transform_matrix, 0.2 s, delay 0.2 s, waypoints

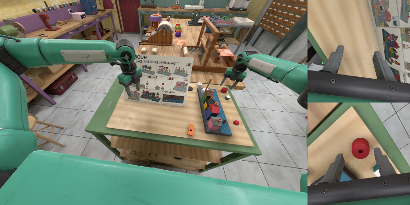R 772 -436 64, 1 1 -100, -47 -88 -1, 58. L 523 174 169, 0 0 -100, 87 -50 1, 57. Base. Camera 133 10 554, 64 9 -76, 14 -99 0
right matrix: 0.883 -0.470 0.006 0.772 -0.470 -0.883 0.007 -0.436 0.002 -0.009 -1.000 0.064; gripper: 0.058
left matrix: 0.495 0.869 0.004 0.523 0.869 -0.495 -0.003 0.174 0.000 0.005 -1.000 0.169; gripper: 0.057
base: 0.000 0.000 0.000

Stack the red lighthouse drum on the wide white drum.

right matrix: 0.883 -0.470 0.005 0.769 -0.470 -0.883 0.008 -0.438 0.001 -0.009 -1.000 0.041
left matrix: 0.495 0.869 0.004 0.522 0.869 -0.495 -0.003 0.174 -0.001 0.005 -1.000 0.169
base: 0.000 0.000 0.001
